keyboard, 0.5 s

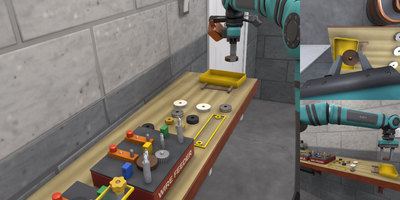R 304 346 1094, 0 100 0, -30 0 -95, 48. Camera 1350, -4 42 91, 100 9 0

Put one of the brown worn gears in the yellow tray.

> d6 f46 w9 e2 x10
